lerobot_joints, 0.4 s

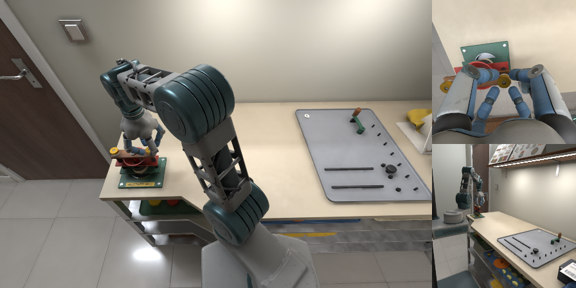R joints -40 -5 16 100 1 64 -173, 461 370 170, 0 0 -100, -81 -59 0, 33, tips 0 -26 157, 26 0 158, 0 26 158, -26 0 157. Torso joints 588. Base. Head -3 52. Camera 15 160 734, 62 -3 -78, -5 -100 0
{"j1.pos": -39.6, "j2.pos": -4.7, "j3.pos": 15.9, "j4.pos": 99.7, "j5.pos": 0.7, "j6.pos": 64.5, "j7.pos": -172.7, "grip.pos": 21, "thumb_x.pos": 0.0, "thumb_y.pos": -25.9, "thumb_z.pos": 157.4, "index_x.pos": 26.0, "index_y.pos": 0.0, "index_z.pos": 157.6, "middle_x.pos": 0.0, "middle_y.pos": 26.3, "middle_z.pos": 157.6, "ring_x.pos": -26.3, "ring_y.pos": 0.0, "ring_z.pos": 157.2, "t1.pos": 588.2, "forward.pos": 0.0, "left.pos": 0.0, "turn_left.pos": 0.0, "pan.pos": -2.9, "tilt.pos": 51.5}

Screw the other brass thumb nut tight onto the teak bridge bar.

{"j1.pos": -30.2, "j2.pos": -17.7, "j3.pos": 16.8, "j4.pos": 98.4, "j5.pos": -0.4, "j6.pos": 64.8, "j7.pos": -172.8, "grip.pos": 21, "thumb_x.pos": 0.0, "thumb_y.pos": -26.1, "thumb_z.pos": 157.5, "index_x.pos": 26.4, "index_y.pos": 0.0, "index_z.pos": 157.7, "middle_x.pos": 0.0, "middle_y.pos": 26.4, "middle_z.pos": 157.5, "ring_x.pos": -25.9, "ring_y.pos": 0.0, "ring_z.pos": 157.2, "t1.pos": 588.3, "forward.pos": 0.0, "left.pos": 0.0, "turn_left.pos": 0.0, "pan.pos": -2.8, "tilt.pos": 51.5}
